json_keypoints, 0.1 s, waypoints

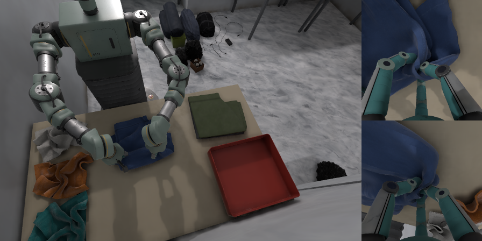R 616 -34 55, -9 0 -100, 0 -100 0, 13, tips 0 -9 146, -9 4 143, -22 11 143. L 615 152 55, -9 -1 -100, -2 100 -1, 13, tips 0 -5 143, 18 -8 146, -15 -10 142. Base. Camera 886 153 897, -41 16 -90, 27 96 5
{"right": {"points": [626.9, -34.3, 174.4, 616.2, -17.9, 54.8, 616.1, -51.0, 54.9], "thumb": [0.0, -9.3, 145.5], "index": [-9.3, 3.6, 142.6], "middle": [-22.0, 10.5, 142.9]}, "left": {"points": [625.7, 152.8, 174.8, 614.9, 168.1, 55.2, 615.4, 135.5, 55.4], "thumb": [0.0, -5.3, 143.4], "index": [17.6, -8.0, 146.2], "middle": [-15.4, -10.0, 142.0]}, "base": [0.0, 0.0, 0.000]}

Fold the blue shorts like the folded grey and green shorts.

{"right": {"points": [632.3, -33.7, 165.6, 622.0, -15.4, 46.0, 621.9, -52.6, 46.1], "thumb": [0.0, 14.9, 129.7], "index": [-29.6, -16.9, 117.3], "middle": [-0.7, 0.4, 131.7]}, "left": {"points": [630.7, 152.6, 165.9, 620.2, 169.9, 46.2, 620.8, 133.8, 46.4], "thumb": [0.0, -23.8, 128.0], "index": [-16.0, 9.2, 122.5], "middle": [4.5, 2.0, 129.9]}}
